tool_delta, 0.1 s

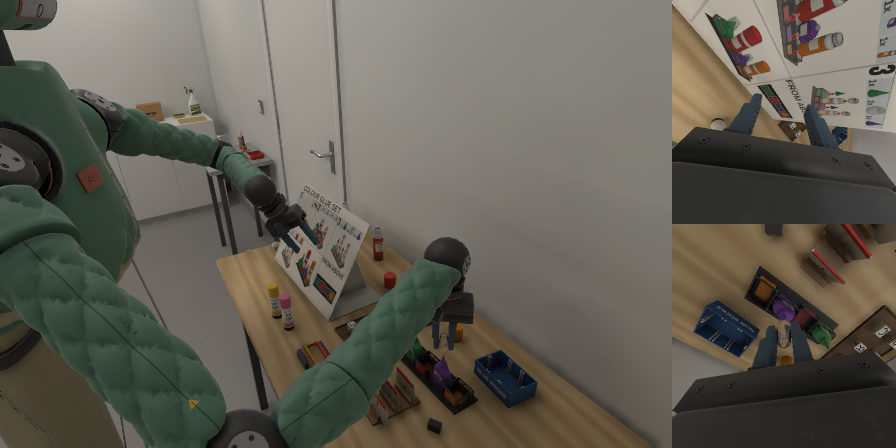R 192 635 685, 1 100 -3, -97 2 24, 20. L -129 575 1055, 50 86 3, 84 -48 -25, 60. Base. Camera 756, -3 44 90, 100 7 0

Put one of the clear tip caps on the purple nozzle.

R498500505506509500490 L500500500500500500500 B500500500
